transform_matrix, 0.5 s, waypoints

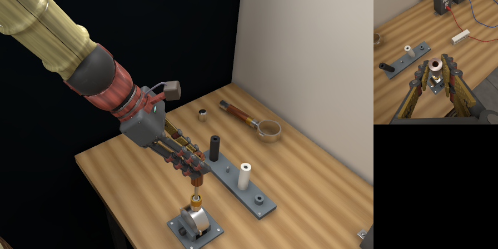R 513 -201 245, 38 -50 -78, -80 -60 0, 25. Base. Camera 117 -488 805, 57 45 -69, 62 -78 0
matrix: 0.471 -0.796 0.379 0.513 -0.616 -0.605 -0.505 -0.201 0.631 0.004 -0.776 0.245; gripper: 0.025
base: 0.000 0.000 0.000

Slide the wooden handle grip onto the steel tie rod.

matrix: 0.471 -0.795 0.381 0.513 -0.616 -0.606 -0.503 -0.201 0.632 0.002 -0.775 0.192; gripper: 0.020
